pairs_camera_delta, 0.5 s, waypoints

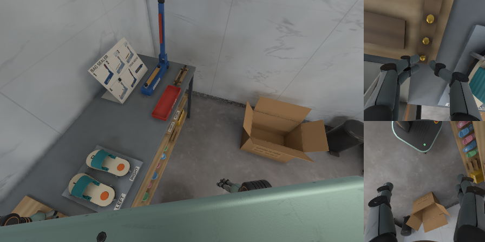R 222 328 648, -1 49 87, -63 -68 37, 126, tips 0 -75 146, 12 74 147, -12 74 147. L -574 465 667, 0 54 84, 21 -82 53, 18, tips 0 18 145, 12 -17 147, -12 -17 147. Base. Camera 1679, 0 -54 -84

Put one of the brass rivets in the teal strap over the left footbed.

R: position x=+0 y=+0 z=+0 index index_x=+0 index_y=+0 index_z=+0 middle middle_x=+0 middle_y=+0 middle_z=+0 | L: position x=-1 y=+14 z=+20 grip=+1 thumb thumb_x=+0 thumb_y=+0 thumb_z=+0 index index_x=+0 index_y=+0 index_z=-1 middle middle_x=+0 middle_y=+0 middle_z=-1 | base forward=+0 left=+0 turn_left=+0.0
